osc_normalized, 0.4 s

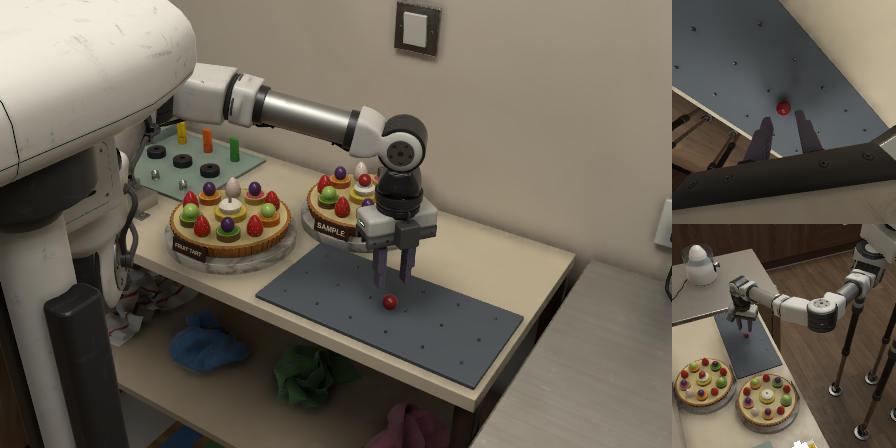R 717 -122 67, 0 0 -100, 82 -58 0, 32. Base. Camera -147 -550 729, 73 45 -51, 54 -84 3

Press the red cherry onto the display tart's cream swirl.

[0.002, 0.005, -0.101, 0.000, 0.000, 0.000, 0.41, 0.000, 0.000, 0.000]
